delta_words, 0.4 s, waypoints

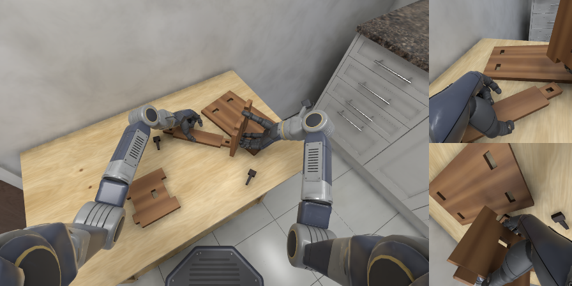R 98 564 434, -91 4 40, 3 100 -2, 96, tips 15 -16 122, 21 108 123, 4 108 124, -12 108 121, -28 103 103. L -68 649 473, 45 89 -13, -32 2 -95, 39, tips 15 -10 124, 15 -84 125, 6 -44 75, -10 -40 65, -22 -39 60. Base. Head 0 57. Camera 689, 0 84 54, 100 0 0

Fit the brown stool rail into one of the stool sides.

R right 0 close 3t498534505i499472505m500486501r500490502 L down 13 near 2 tipnear 2 ccw 3 tipright 2 close 1t500500500i500500500m500500500r500500500l501500500
